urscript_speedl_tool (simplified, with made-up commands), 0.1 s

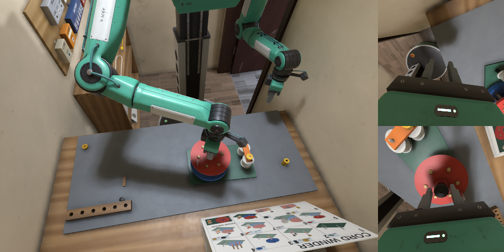R 89 705 358, 0 100 0, -32 0 -95, 46. L 376 719 643, 0 100 0, -37 0 -93, 35. Base. Camera 851, 0 83 56, 100 0 0

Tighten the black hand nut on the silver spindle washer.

right: speedl(in_tool([-0.002, -0.001, 0.004, 0.00, 0.07, -2.10]), a=5)
right: rq_move(148)
left: speedl(in_tool([0.000, 0.000, 0.000, 0.00, 0.00, 0.00]), a=5)
left: rq_move(174)
set_base([0.000, 0.000, 0.00])
